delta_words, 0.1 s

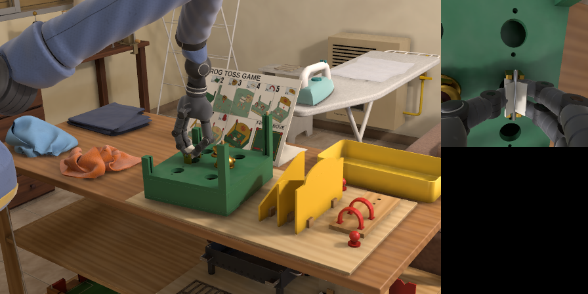R -111 675 1772, -12 99 6, -85 -13 51, 7, tips 0 -15 175, 15 14 178, -15 15 178. Base. Camera 807, -1 35 94, 100 4 0

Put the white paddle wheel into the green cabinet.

R down 6 tipaway 0 close 7t500524488i500478490m500479490 B500500500
